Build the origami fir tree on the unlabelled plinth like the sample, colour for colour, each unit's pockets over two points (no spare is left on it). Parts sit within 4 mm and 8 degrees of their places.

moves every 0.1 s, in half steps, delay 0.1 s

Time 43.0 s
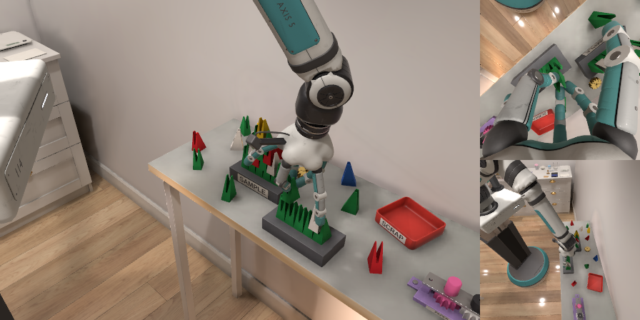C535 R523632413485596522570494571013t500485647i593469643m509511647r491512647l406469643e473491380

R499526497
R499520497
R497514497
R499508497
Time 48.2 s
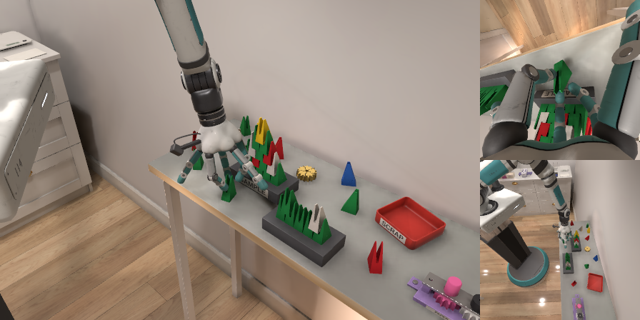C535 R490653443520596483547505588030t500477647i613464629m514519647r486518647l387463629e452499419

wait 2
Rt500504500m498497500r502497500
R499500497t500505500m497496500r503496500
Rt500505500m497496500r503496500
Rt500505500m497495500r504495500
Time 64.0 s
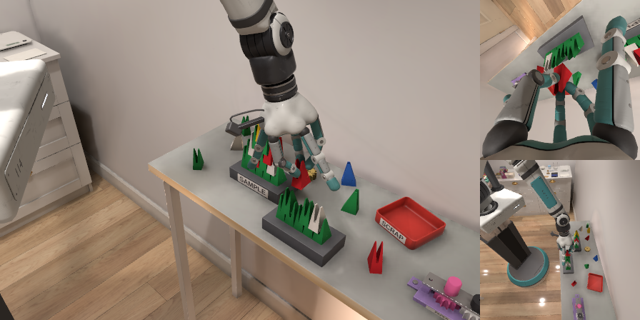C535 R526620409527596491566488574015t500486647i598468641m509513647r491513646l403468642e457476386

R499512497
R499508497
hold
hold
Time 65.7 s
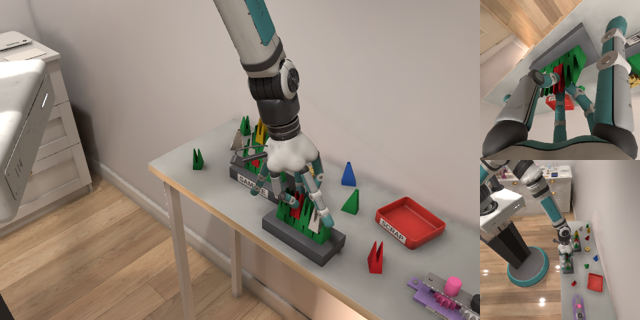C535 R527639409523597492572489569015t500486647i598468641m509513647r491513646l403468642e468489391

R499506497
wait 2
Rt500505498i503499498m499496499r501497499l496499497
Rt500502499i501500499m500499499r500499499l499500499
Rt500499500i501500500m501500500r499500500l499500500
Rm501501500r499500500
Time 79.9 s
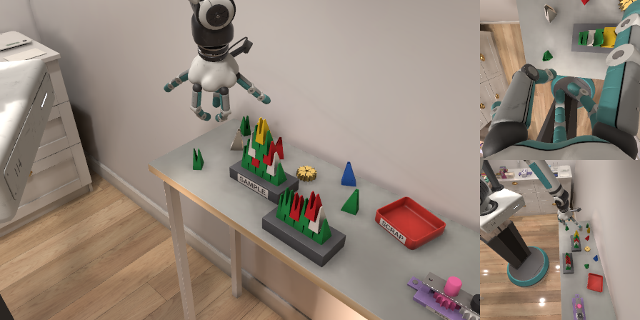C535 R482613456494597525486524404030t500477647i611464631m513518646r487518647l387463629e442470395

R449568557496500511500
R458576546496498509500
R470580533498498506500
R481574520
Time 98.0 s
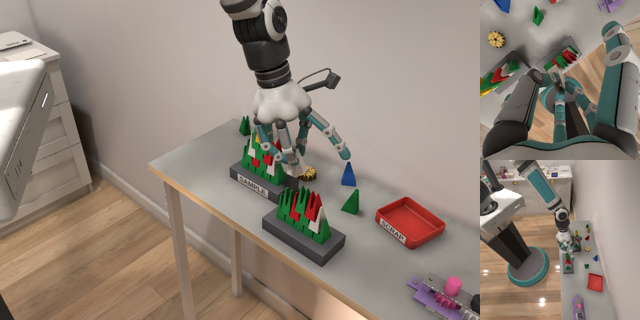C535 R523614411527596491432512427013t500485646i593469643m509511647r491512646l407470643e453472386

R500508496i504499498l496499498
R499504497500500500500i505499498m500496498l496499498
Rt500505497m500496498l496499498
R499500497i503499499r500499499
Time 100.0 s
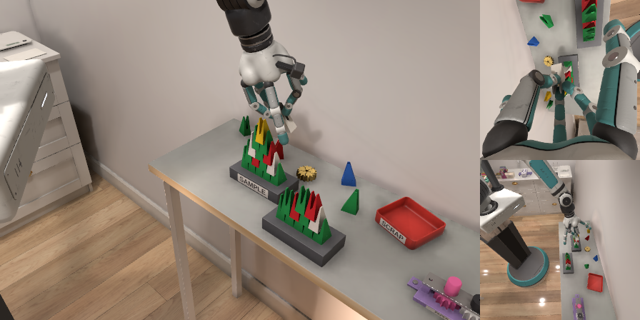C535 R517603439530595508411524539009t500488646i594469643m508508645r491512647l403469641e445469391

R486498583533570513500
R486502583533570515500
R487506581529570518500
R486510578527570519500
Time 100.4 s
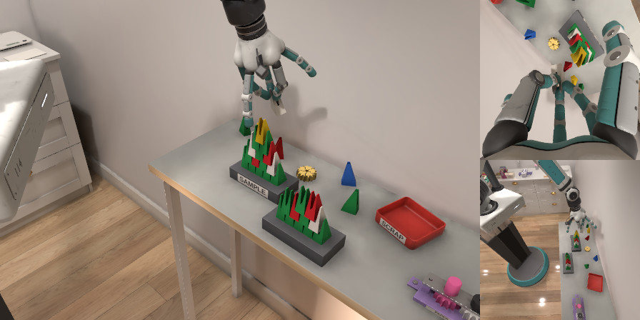C535 R515604458528595516444502583009t500488646i593469643m507508645r491512647l406469643e445472398

R484514578524570520500
R482518572519570523500
R482522566516572524500
R481526559516572524500
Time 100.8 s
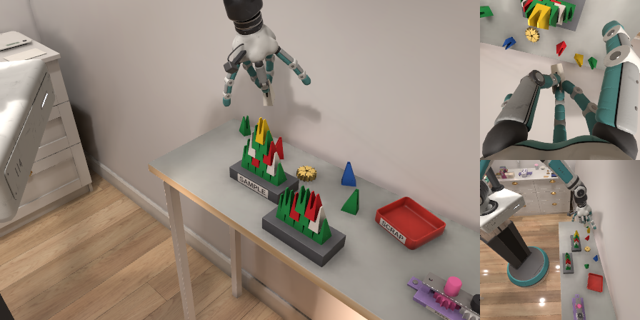C535 R511607476522596519497482598009t500488646i593469643m507508645r491512647l406469643e446480406

R479528552512572524500
R480532546509574525500
R477536540507574525500
R475540531504574523500
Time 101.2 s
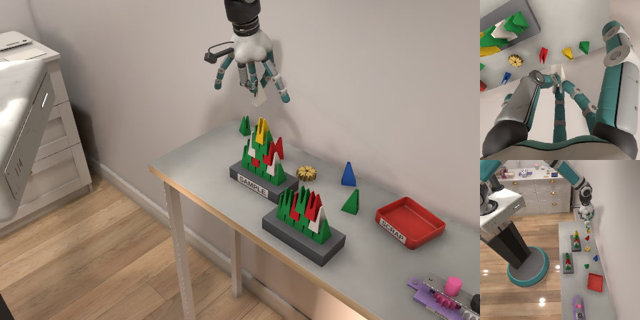C535 R507614489514598517554478581009t500488646i593469643m507508645r491512647l406469643e448490415

R475544525503574520500
R473556515499572519500
R471568508497566518500
R473576502499550513500
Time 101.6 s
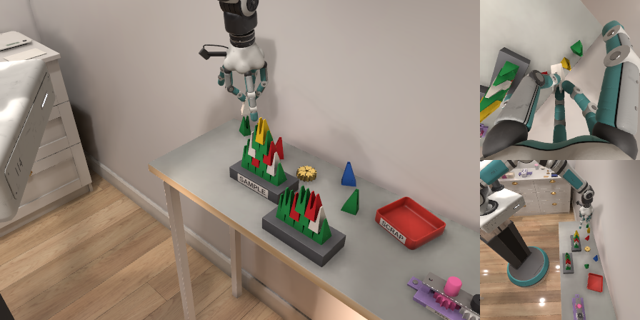C535 R501625495506599512592490539009t500488646i593469643m507508645r491512647l406469643e450501422

R476578495499534508500
R484566491499518504500
R491548494t499501499r505497497
R495530496i503499499r504498498l498499499
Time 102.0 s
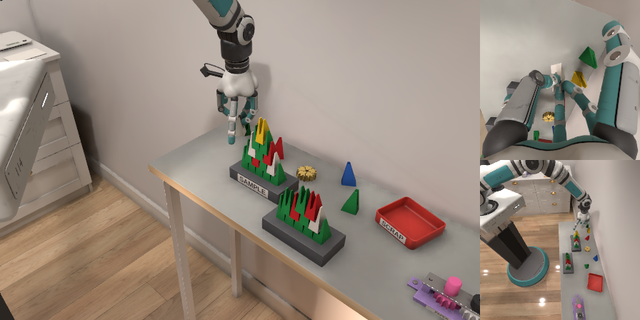C535 R496642495501600509599498511009t500488646i593469643m507508645r491512647l406469643e451512426

R495518496502500501500i504499498m498499498l497499498
R497512497i505499498l496499497
R499508497
hold
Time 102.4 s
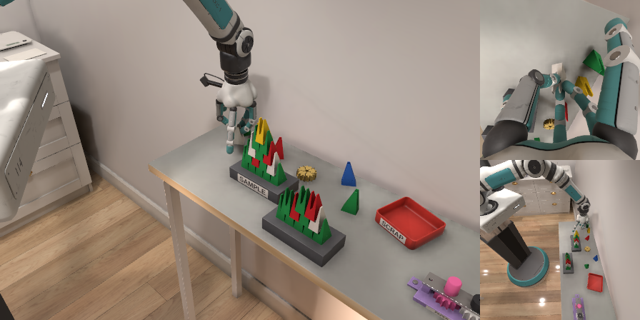C535 R496648494501600510599498511009t500487646i597468641m508507645r492512646l404469642e452516427

hold
R499498497
hold
Ri501500499r502497498l499499500
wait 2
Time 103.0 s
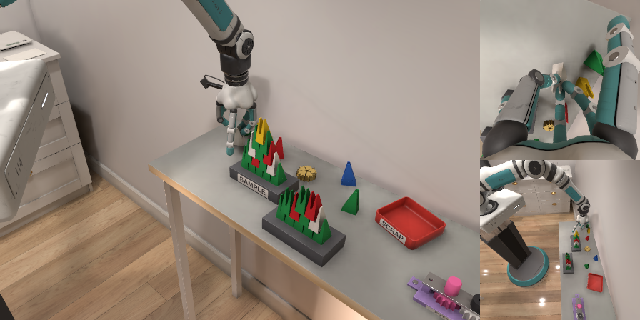C535 R496649494501600510599498511010t500487646i599468640m508507645r492512646l401468640e452516427

R499498497
hold
hold
R498498499
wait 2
R499498497
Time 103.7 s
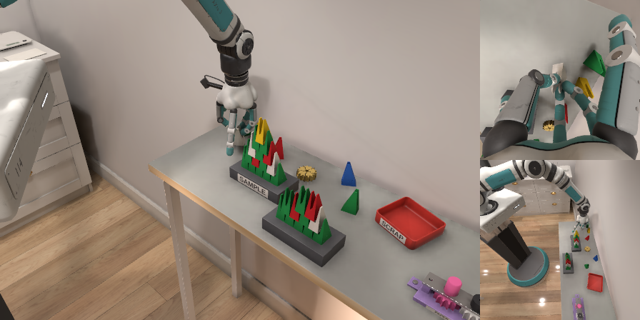C535 R496649495501600510599498511009t500487646i600468639m508507644r491511646l401467640e452517427

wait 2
R497500497492500503500
R495500496484500507500
R493504495482500508500
R493504495481500510500
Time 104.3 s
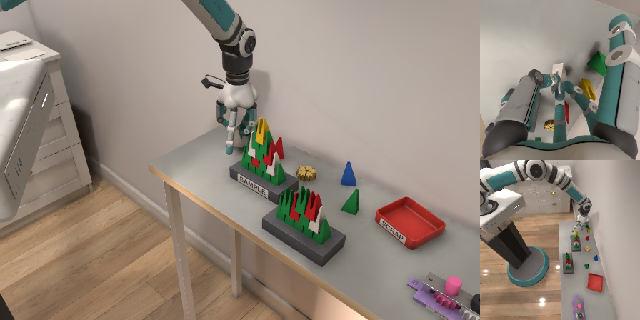C535 R495650494498600502599502511009t500487646i600468639m508507644r491511646l401467640e452520428

R494506493481498510500
R496508494484498509500
R497508497490500504500
R499506497
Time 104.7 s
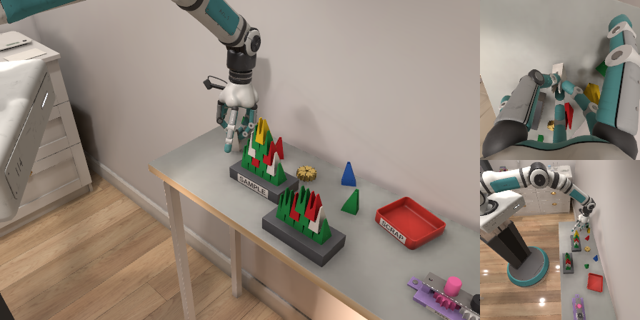C535 R494652493491599489599510511009t500487646i600468639m508507644r491511646l401467640e452531430

R499502497
hold
R497500497m499499500
hold
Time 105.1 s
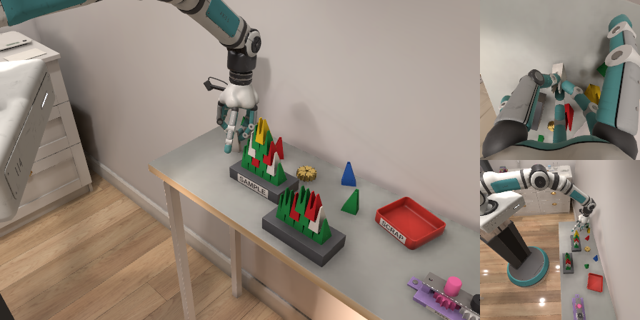C535 R494653493491599488599510511009t500487646i600468639m508507644r491511646l401467640e452533430

R499500497
Rt499503499i499500501m498499499r503497498
Rt499502499r502498499
Rt500501500m499500500r501499500
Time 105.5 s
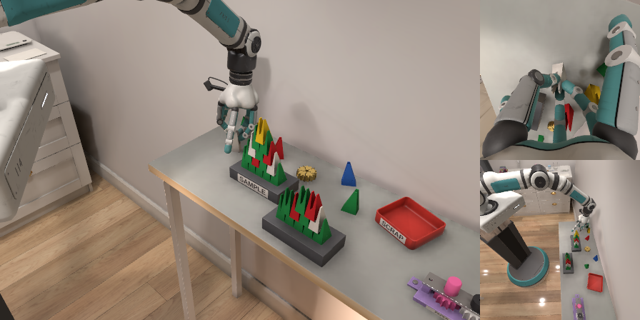C535 R494653493491599488599510511009t500487646i600468640m508507645r491511646l401467640e452533430

Rt500499500i500500499m500501500r500501500
Ri501500499m501501500r500501500
Rt500499500i501500499m501501500r499501500
Rt500498500m501502500
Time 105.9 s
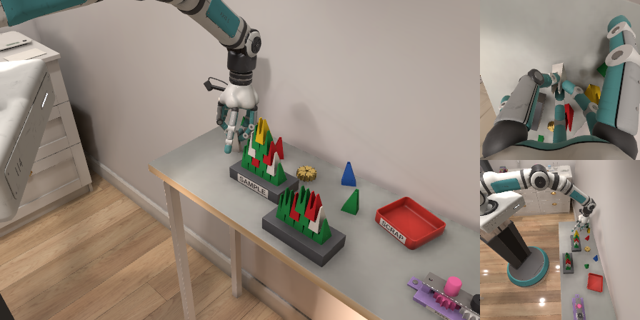C535 R494653493491599488599510511011t500486646i599468640m508508645r491512647l401467640e452533430

Rt500496499m502503500r498503499
Rt500492500i504498497m504507501r496506500l496499497
Ri509497494m504508501l491497493
Ri509497493m503507502l489497492
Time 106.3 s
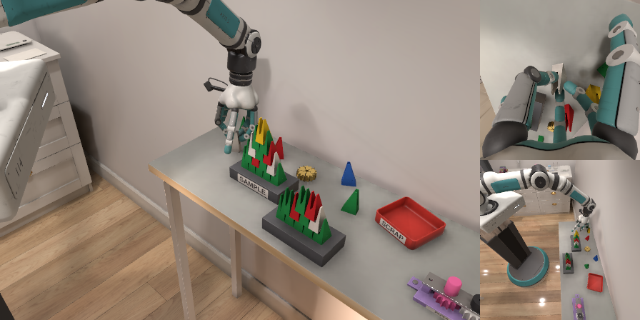C535 R494653493491599488599510511021t500480646i601467638m511512645r488516646l399467639e452533430

Ri509497493m502505501l491497493
R497488497m501503501l494498495
R497476497l497499497
R499460497i503499497
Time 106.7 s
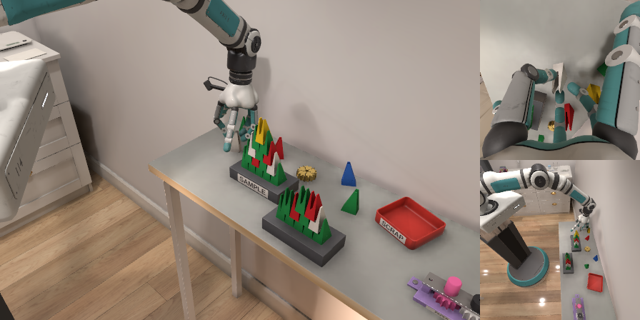C535 R494652493491599488599510511029t500477646i610464632m513518646r486519647l389464630e452532430

R497450497504504500500
R494454489510514502500l497499497
R492464482516526502500i502499497
R496478483521536502500i503499497
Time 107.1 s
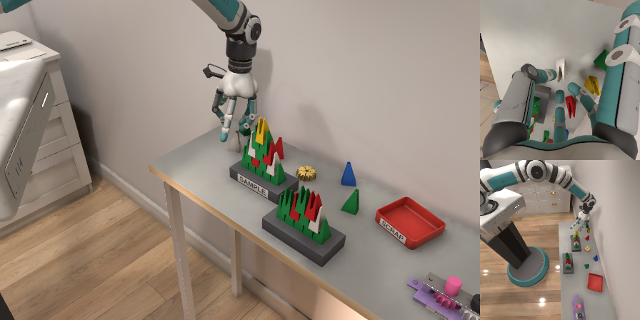C535 R493643492490599494599510504030t500477646i610464632m513518646r486519647l390464631e452522428

R500488489521540502500
R504502495515532500500
R504510501509520499500
R501514503504510500500
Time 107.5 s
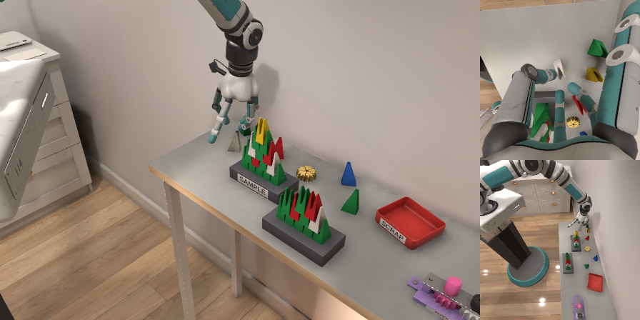C535 R494642491490599510597512480030t500477646i611464631m513518646r486519647l388463630e454511424

R500512500
R499508497500500500500
R499504497
hold
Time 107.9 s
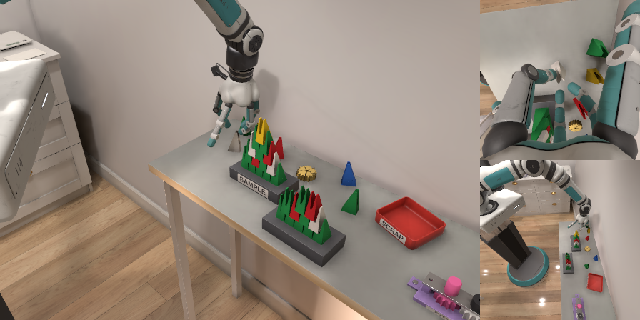C535 R494644491490599511597512477030t500477646i611464631m513518646r486519647l388463630e454513424

hold
hold
R499508497
R499520497
R499526497500498500500
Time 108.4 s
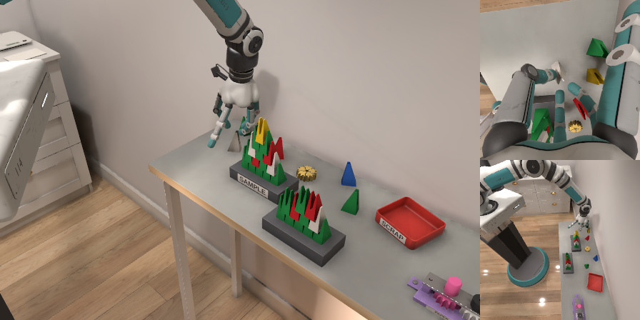C535 R494645491490599511597512477030t500477646i611464631m513518646r486519647l388463630e454514424

R499526497
R499522497
R499514497
R499506497
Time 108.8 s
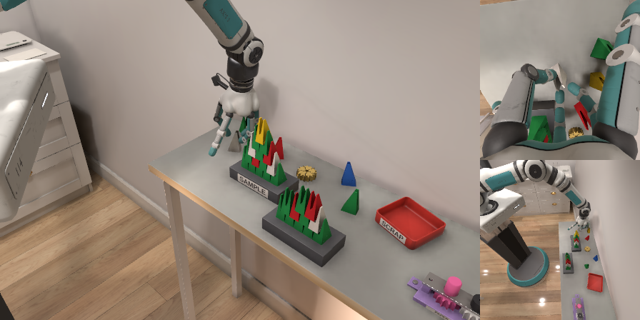C535 R494652491490599511597512478030t500477646i611464631m513518646r486519647l388463630e455519425

R499502497
hold
R499498497
hold
hold
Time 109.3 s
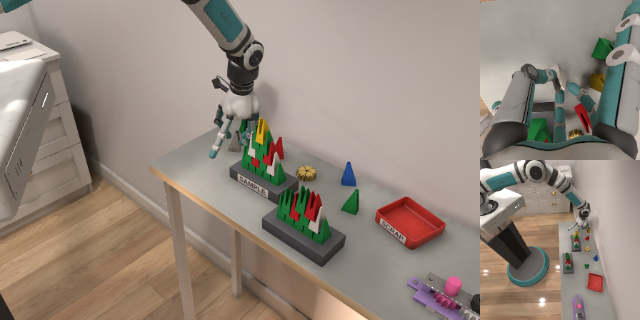C535 R494653491490599511597512478030t500477646i611464631m513518646r486519647l388463630e455520426

R499498497t500502500i502500498m498498500r502497500l499500499
R499500497t500504501m497496500r503496500
Rr503496500
Rt500504500i502499498m497496500r504496500
Rt500506500m497496500r503496500
Rm497496500r503495500
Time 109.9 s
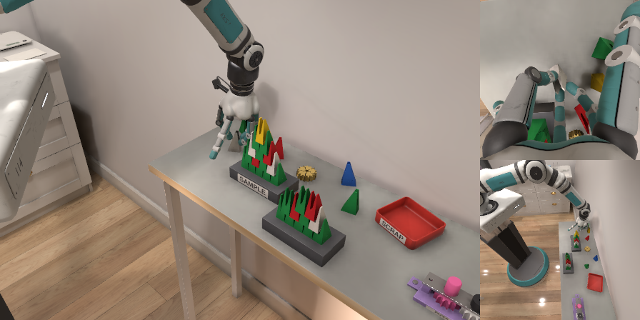C535 R495653491490599511597512478021t500481647i610465632m511514647r489515647l389464631e456521426

Rt500501500m497496500r503495500
R499496497t500503498m498498498r502497498l499499499
R499490497t500506496i498500501m497496497r503495496l501500501
R497478497i495501504m498497497r502497497l504501504
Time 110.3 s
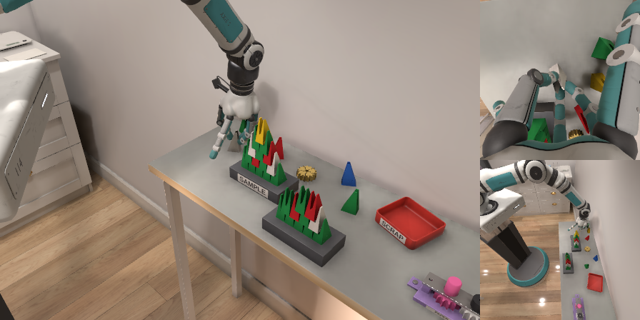C535 R495653491490599511597512478015t500483648i611464631m508512647r491512648l389464631e456520426

R491458490t500508496i494502505m498495498r503495497l506502505
R487440480500506500500i496502503m499495498r502496498l507502505
R477430461501518496500i498501501r502495498l506502504
R470428441504532495500r501495498l506502504
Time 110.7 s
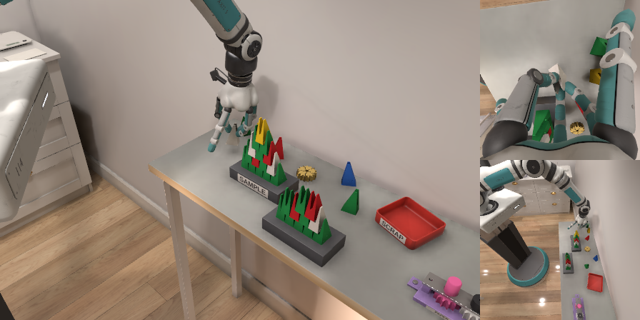C535 R493645490491599511596512476013t500485646i603467638m508512647r492512646l394465635e454512424

R471430426507550494500i502499499l506502504
R479436418507564494500l506502504
R487442413509570495500l506502504
R499446411509572495500
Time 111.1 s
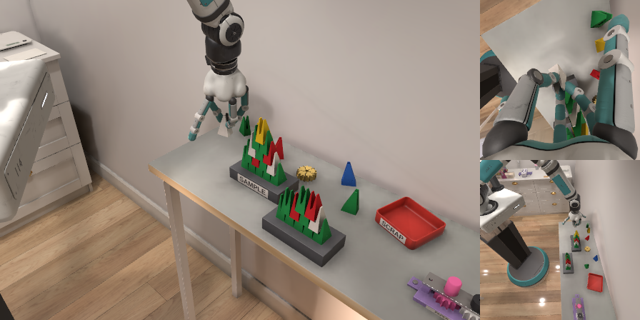C535 R488630475501598518582510444013t500485646i601467640m508512647r492512647l401468640e448488414

R514450411508572497500i500501500m499495498l504502502
R527452412509570499500
R537456412506568500500
R545462415503566503500i498500501
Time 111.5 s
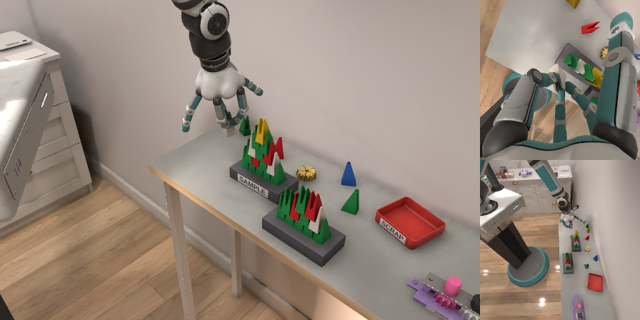C535 R492619455514597521540514410013t500485646i601468639m508512647r492512647l407470643e444473400

R552466418501564507500
R558468420501562507500i497500502m499494497r500495498
R560470419501562509500
R562474419498564510500i497501501
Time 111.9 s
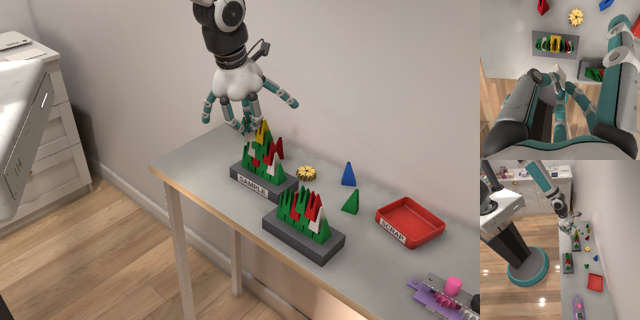C535 R503611437519597515492517402013t500485647i600468640m508511647r492512647l407470643e444468390

R564482420498564510500i499500500m500495498
R562492421498560510500
R552508430499548508500t500507497i497501502
R540520443499534504500
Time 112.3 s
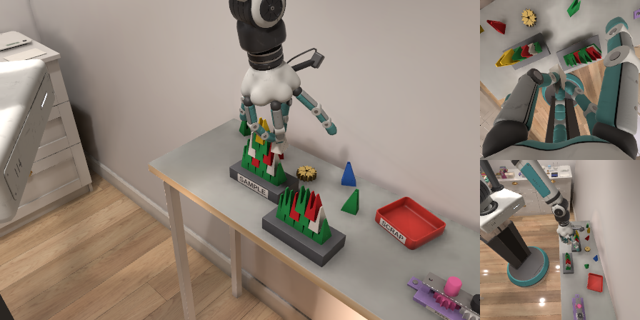C535 R518607419516599506446514417013t500484647i597468641m508511646r492511647l407470643e449468383

R524528462497518501500
R510530480498508499500
R504522491
R500514494
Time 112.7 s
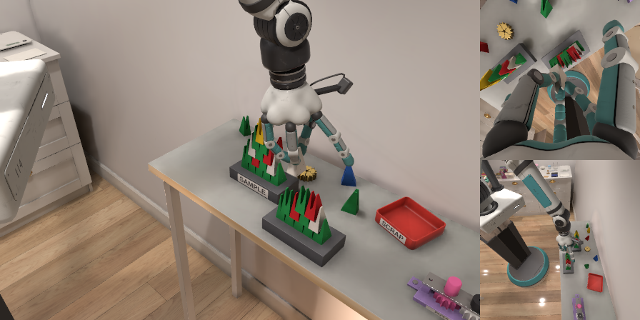C535 R524613411514599503432512428013t500484647i594469643m508511646r492511647l407470643e456473382

R500510496
R499508497
hold
hold
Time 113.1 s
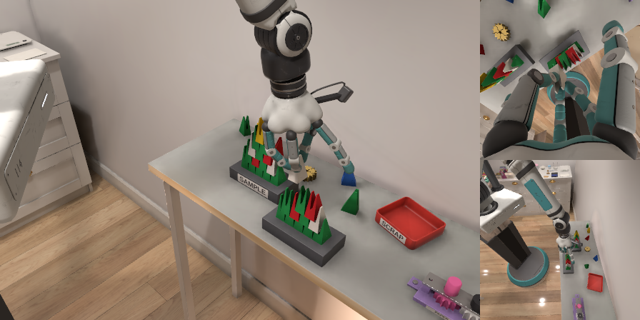C535 R524616410515599502432512428013t500484647i594469643m508511646r492511647l407470643e458474382

hold
R496508499502500501500
R498520499
R499526497504498501500m501495498r499495498
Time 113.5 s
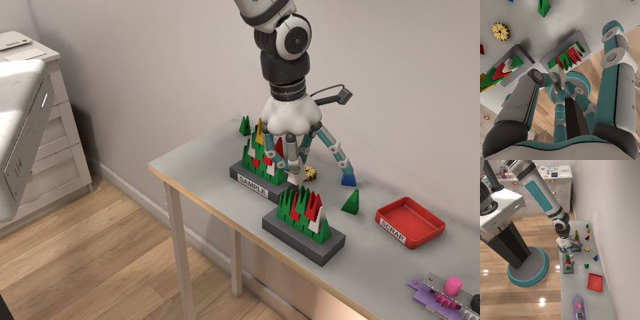C535 R524618410515599503432512428013t500484647i594469643m508511646r492511647l407470643e458475382

R499528497
R497530497
R498530499
R498530499
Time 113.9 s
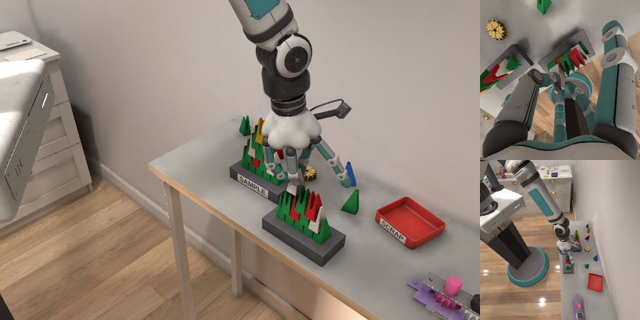C535 R524625410514599504432513427013t500484647i594469643m509511646r492511646l407470643e462479383

R499528497
R499526497
R499520497
R497514497
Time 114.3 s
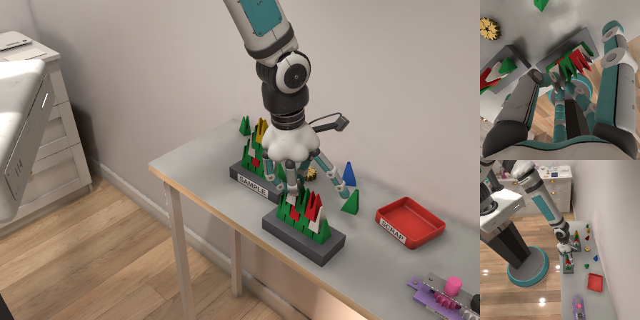C535 R524632410514599504432513428013t500484647i594469643m509511646r492511646l407470643e465483385

R499508497
R499504497t500508496r499496499
hold
hold
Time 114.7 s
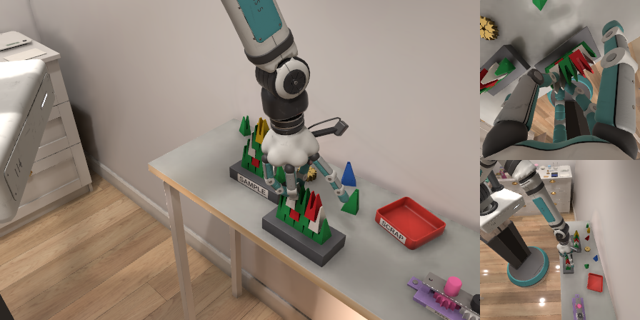C535 R524633410514599504432513428013t500484647i594469643m509511646r491511647l407470643e466485385

Rt500504498m500497499r500498499
Rt500499500m500499500r500499500
Rm501500500r499500500
Rt500499500m501501500r499501500
R498500499
Rt500499500m502501500r498501500
Rt500495500i501500499m504504500r496504500l499500499
Rt500493499i510497494m505507500r494507500l490497494
Rt500495499i513496492m504506500l488496492
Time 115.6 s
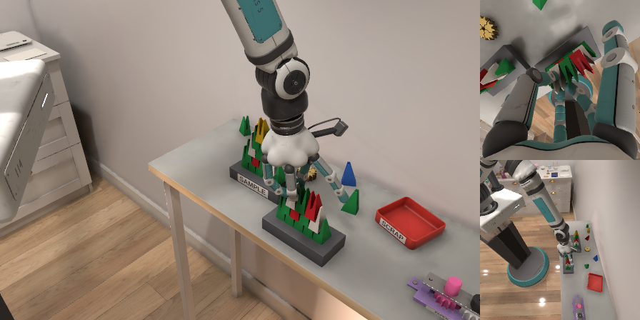C535 R524634410514599504432513428019t500481647i594469643m510514647r490514647l407470643e467485386

Rt500498499i513496491m502503500r498503500l488496492
Ri510497492m500501500l490497493
Rt500501500i507498494l493497495
R499492497i506498494l494498495
